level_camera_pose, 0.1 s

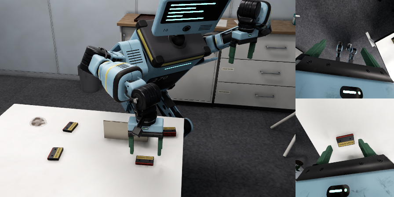R 3 602 766, 0 100 1, -100 0 8, 82. L 414 409 1173, 0 100 0, -84 0 -54, 110. Camera 652, 1 46 89, 100 -2 0
R501650442500600501400500508082 L604602543500600500416500446110

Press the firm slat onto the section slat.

R501653441500600500400500508082
